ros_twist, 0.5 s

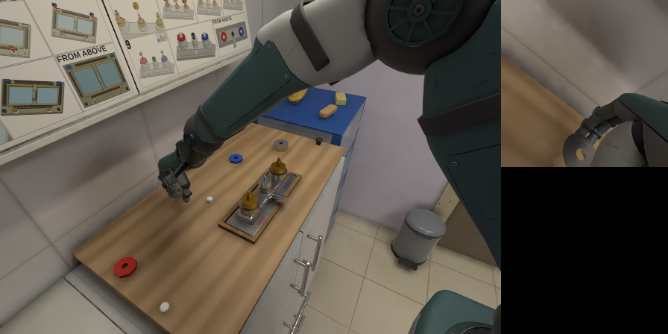R 676 -78 118, 3 0 -100, 99 -15 3, 43, tips 16 17 124, 24 75 126, 6 75 125. Base. Camera 268 228 553, 43 -67 -61, -85 -52 -2

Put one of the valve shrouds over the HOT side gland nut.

twist: {linear: {x: -0.181, y: -0.088, z: 0.085}, angular: {x: 0.00, y: -0.01, z: -0.22}}
gripper: {position: 0.028}
thumb: {thumb_x: 0.000, thumb_y: 0.000, thumb_z: 0.000}
index: {index_x: 0.000, index_y: 0.000, index_z: 0.000}
middle: {middle_x: 0.000, middle_y: 0.000, middle_z: 0.000}
cmd_vel: {linear: {x: 0.000, y: 0.000}, angular: {z: 0.000}}
